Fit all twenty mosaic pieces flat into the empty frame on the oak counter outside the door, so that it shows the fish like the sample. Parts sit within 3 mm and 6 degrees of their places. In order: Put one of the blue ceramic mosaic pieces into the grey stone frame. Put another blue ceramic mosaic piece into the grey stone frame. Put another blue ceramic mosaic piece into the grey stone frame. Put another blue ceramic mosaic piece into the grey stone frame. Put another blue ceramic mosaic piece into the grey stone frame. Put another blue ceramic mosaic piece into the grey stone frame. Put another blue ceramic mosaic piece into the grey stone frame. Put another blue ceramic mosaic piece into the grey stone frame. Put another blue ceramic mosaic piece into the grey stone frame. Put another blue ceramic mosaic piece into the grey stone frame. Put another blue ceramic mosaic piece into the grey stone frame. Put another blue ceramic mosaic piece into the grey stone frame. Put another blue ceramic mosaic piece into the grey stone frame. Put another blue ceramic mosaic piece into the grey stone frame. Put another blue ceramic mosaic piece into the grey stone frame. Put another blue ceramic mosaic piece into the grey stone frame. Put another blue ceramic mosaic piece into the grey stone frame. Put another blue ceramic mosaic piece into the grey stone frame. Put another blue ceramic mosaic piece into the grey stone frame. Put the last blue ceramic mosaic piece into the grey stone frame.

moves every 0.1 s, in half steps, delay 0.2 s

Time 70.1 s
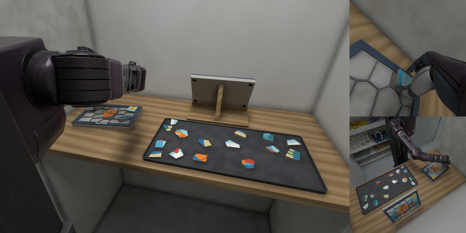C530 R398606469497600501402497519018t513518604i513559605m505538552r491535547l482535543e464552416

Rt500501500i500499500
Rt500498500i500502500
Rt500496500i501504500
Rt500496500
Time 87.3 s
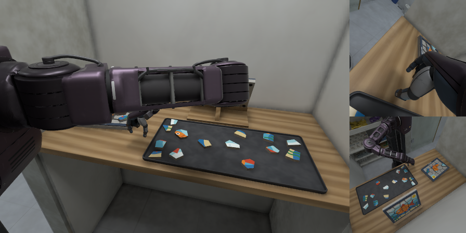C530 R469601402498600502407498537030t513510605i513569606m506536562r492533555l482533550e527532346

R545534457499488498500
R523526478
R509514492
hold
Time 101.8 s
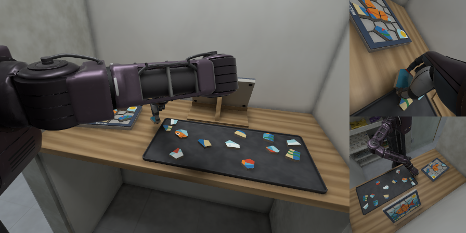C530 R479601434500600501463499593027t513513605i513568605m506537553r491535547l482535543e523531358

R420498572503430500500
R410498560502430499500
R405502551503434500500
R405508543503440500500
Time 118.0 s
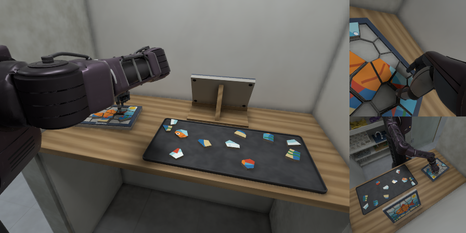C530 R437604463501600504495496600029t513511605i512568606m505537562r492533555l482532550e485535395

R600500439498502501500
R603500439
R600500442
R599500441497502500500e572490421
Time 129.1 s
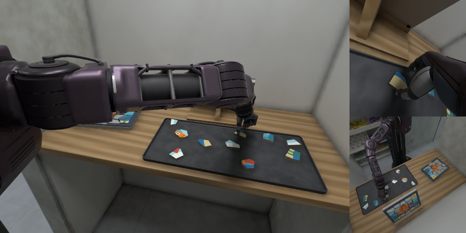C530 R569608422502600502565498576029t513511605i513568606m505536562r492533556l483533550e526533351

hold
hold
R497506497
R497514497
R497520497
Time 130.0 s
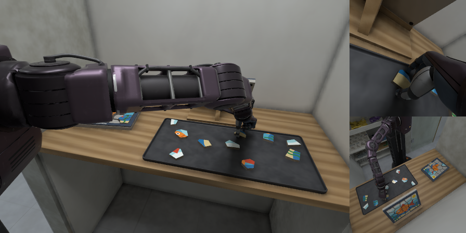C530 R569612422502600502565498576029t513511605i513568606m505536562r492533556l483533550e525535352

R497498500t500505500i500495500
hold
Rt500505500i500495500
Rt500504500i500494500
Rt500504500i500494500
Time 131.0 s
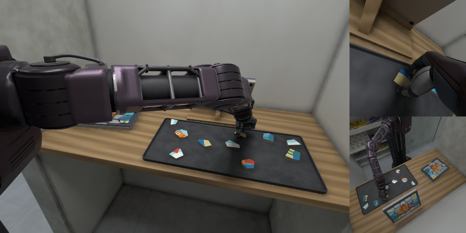C530 R569612422502600502565498576019t513517605i513561606m505536562r492533555l483533550e525535352

Rt501512498m500500497l500500498
Ri500489498r500500498
Rm500500497r500500498l500500498
hold
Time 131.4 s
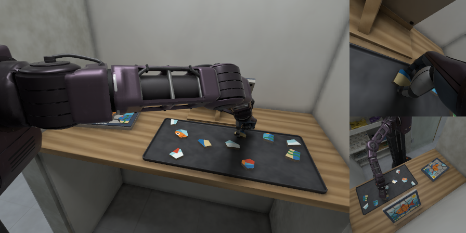C530 R569612422502600502565498576019t513517605i514559605m505537558r492533552l482533547e525535352

R496488498m500500497r500500498l500501498
R496470498
R482456500500498500500m500500498r500500498l500501498
R459454503500496500500
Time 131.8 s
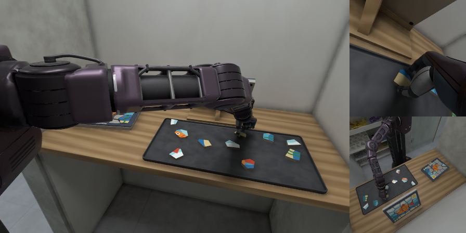C530 R569611422502600502565497576018t513517605i512560606m505537555r492533550l482534545e525535352

R427458509500492500500
R397464514500488500500m500501499r499501499l500501499
R375474519500486500500
R366486521498484501500
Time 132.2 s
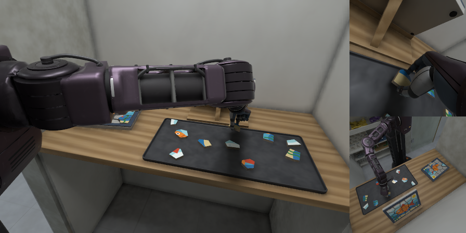C530 R560603423502600502562497578018t513517605i512560606m505537554r492533548l482535544e527531346

R366496521498484501500
R368500520498484501500r500501499
R368502520498484501500
R368500520498484501500e488496544
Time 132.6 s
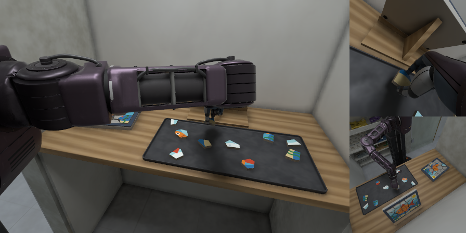C530 R534600427502600502554497584019t513517605i512560606m505537553r491534548l482536543e528530344

R369500518500484500500e484490553
R369500518500484500500e478494558
R369500518500484500500e472500566
R368500520498484501500
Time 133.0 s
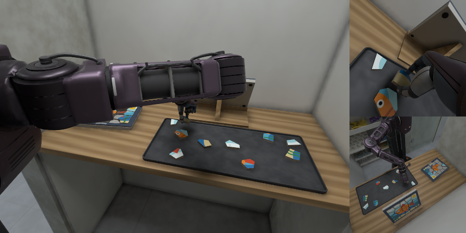C530 R508600431502600502544497590019t513517605i512560606m505537553r491535547l482536543e525530352

R369498518498484501500
R369498518500484500500
R369500518500484500500e443502579
R368500520501484502500
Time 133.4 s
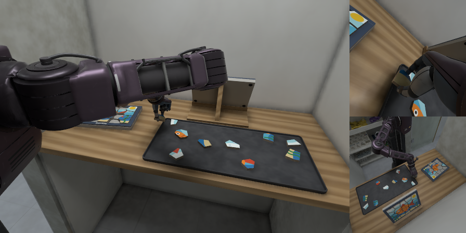C530 R485600435501600501536498593019t513517605i512560606m505537553r491535547l482536543e519530366

R370498520500484500500
R369498518500484500500
R374502517500486500500e421508564
R385510515501486502500t499512497i502488497r500501500e417508557
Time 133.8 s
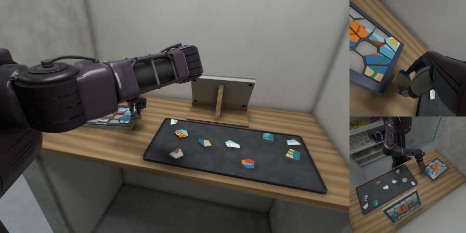C530 R456601439501600502524498597019t513517605i512560606m505537553r491535547l482536543e506531381

R408516512501488502500e433512541
R438526507
R469522503500496500500t501511498
hold
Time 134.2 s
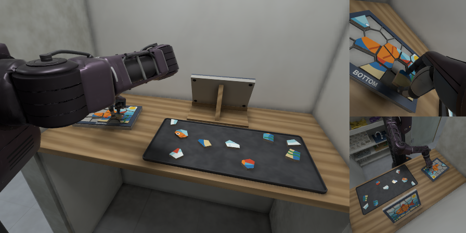C530 R435603442501600502515498599019t511517604i512559605m505537553r492536547l482536543e490533393

R496502498
hold
hold
hold
hold
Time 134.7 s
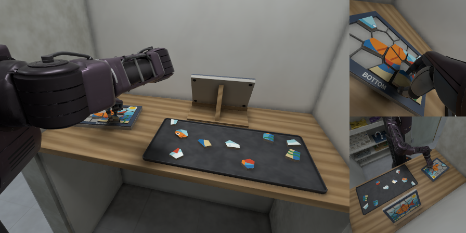C530 R432606443501600502514498599019t511517604i512559605m505537553r492536547l482536543e487535395

R502498499
R503498497
Rt503512498i502489498
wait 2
R496508498
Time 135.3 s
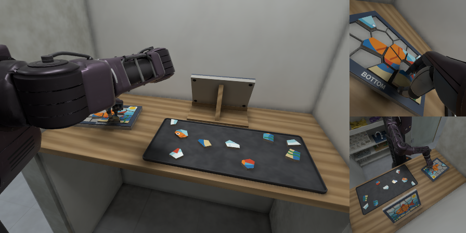C530 R433606443501600502514498599019t511517604i512559605m505537553r492536547l482536543e487535394

R496514498502498499500t500509498i500492498
R496512498t500503500i500497500
Rt500499500i500501500
Rt500497500i501503500
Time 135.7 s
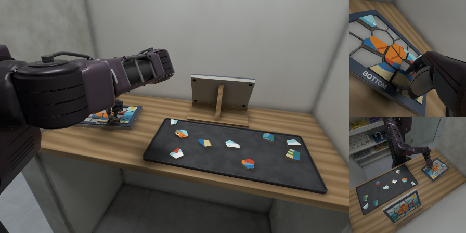C530 R433607443501600502514498599019t513517604i513560606m505537553r492536547l482536543e487536394

Rt500495500i501505500
R499500498
Rt500499500i500503500m500499503r500500502l500498502
Rm500499506r500499503l500499502
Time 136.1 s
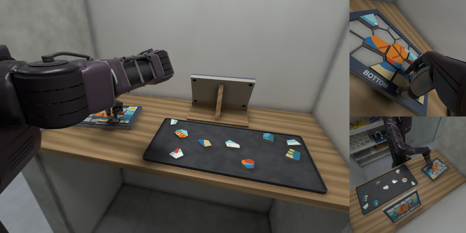C530 R433608443501600502513498599024t513514605i513563606m505537553r492536547l482536543e487537394

Rm500499506l500498504
Rm500500504r500498503
Rl501499503
Rr500500502
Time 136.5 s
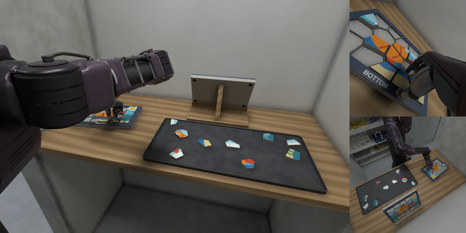C530 R433608443501600502513498599026t513513605i513566606m505536557r492535549l481534545e487537394

Rr500500501
Rr500500501
R499488498r500500501
R499472498
R511462491t500494500i499505500m500500501r500500501l500500501
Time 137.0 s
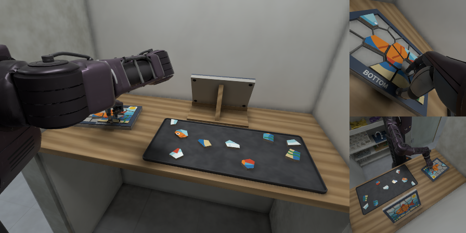C530 R433608443501600502513498599026t513513605i513566606m505536560r492534552l482533548e487537394

R535464479500498500500m500500502r500500502
R567474465500496500500l500500501e570474459
R598488449500492500500e592482436
R616496439500492500500m500500501e605484414
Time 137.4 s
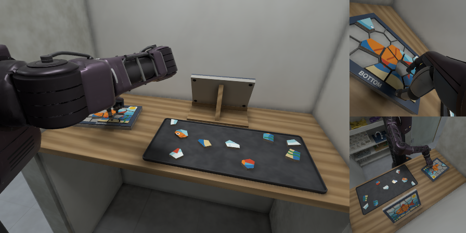C530 R434603442501600502513497599030t513510605i513569606m505536560r492534554l482533549e491533393

R621498435500492500500
R621498435500492500500
R619500437497492500500
R621500435497492500500
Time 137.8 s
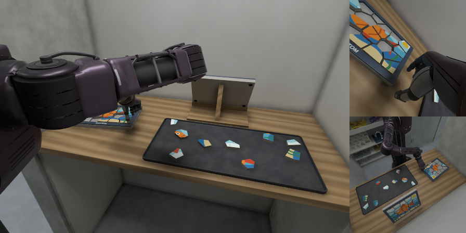C530 R457600431501600503508497600034t513507605i512571606m505536562r492534555l482533550e511530377

R622500437500492500500
R622500437500492500500
R622500437500492500500
R622498437500492500500
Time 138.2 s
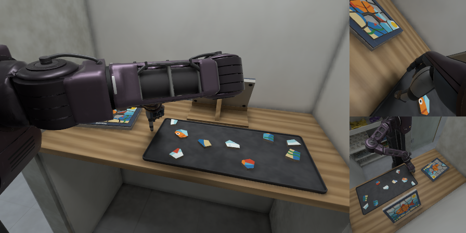C530 R482600418500600502502498600034t513507605i512571606m505536562r492534555l482533550e526530350

R620500438499492498500e502512378
R622500437499492498500
R620500438500490500500
R623500438499490498500e489498431
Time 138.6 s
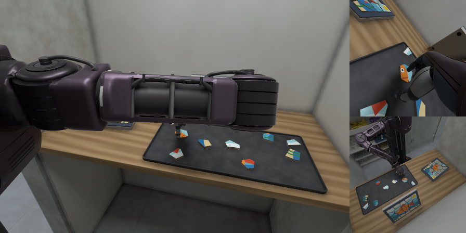C530 R507600405500600502496498600034t513507605i512571606m505536562r492534555l482533550e530532323

R622500440499490498500
R620502438500490500500
R622506437500492500500
R615514440500492500500e494534490
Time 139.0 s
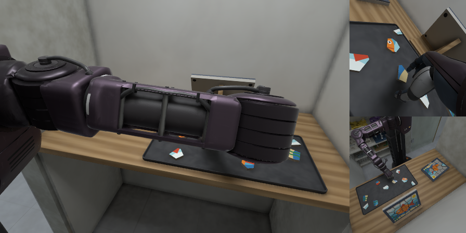C530 R532601393500600502490498600034t513507605i512571606m505536562r492534555l482533550e528532308

R604524447499492498500e499540511
R583528459499492498500
R553530473
R528524487
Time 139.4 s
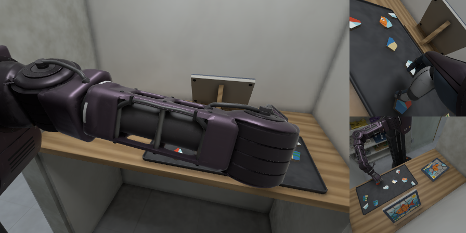C530 R555603380499600502485497599034t513507605i512571606m505536562r492534555l482533550e527538305

R509512495
hold
hold
hold
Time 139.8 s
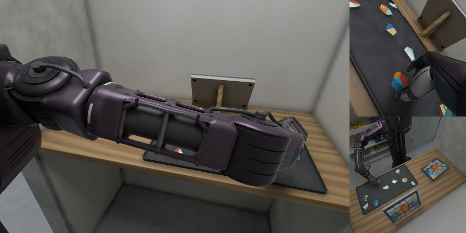C530 R563608377499600502483498599034t513507605i512571606m505536562r492534555l482533550e527541309

hold
R497498503
R495498504
hold
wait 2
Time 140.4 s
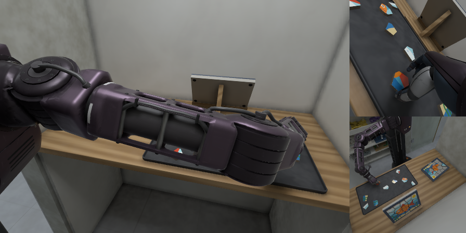C530 R563608377500600502483498599034t513507605i512571606m505536562r492534555l482533550e527541309

R497508500
R497516500
R498518501
R498516501502500499500
R498510501
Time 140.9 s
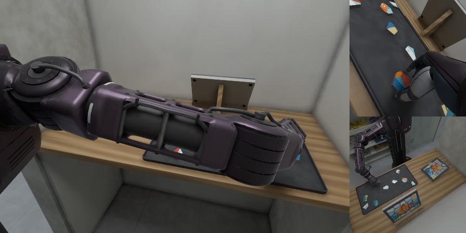C530 R563610377499600502483498599034t513507605i512571606m505536562r492534555l482533550e527542309

hold
hold
Rt500505500i500498499
hold
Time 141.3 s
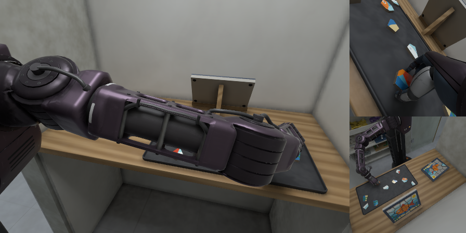C530 R563612377500600503483497599034t513507605i512571606m505536562r492534555l482533550e527543310

Rt500505500i500496500
Rt500504500i500495500
Rt500504500i500495500
Rt500504500i500495500
Rt500501500i501498500
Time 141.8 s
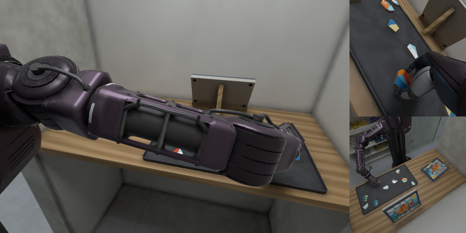C530 R563612377500600503483497599027t513512605i512566605m505536562r492534555l482533550e527543310

Rt500505499i501494499m500500499
Rt500510498i501489498m500500497r500500497l500500498
Rl501500498
R497498500t501511499i501490499m500500497
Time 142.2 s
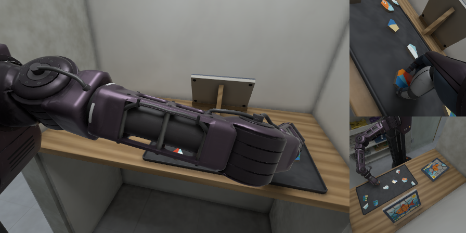C530 R563612377500600503483497599025t513513605i513564605m505536562r492534555l482533550e527543310

Rm500500497r500500498l501501498
Rr500500498l500500498
Ri501489498m500500497r500500498l500500498
hold
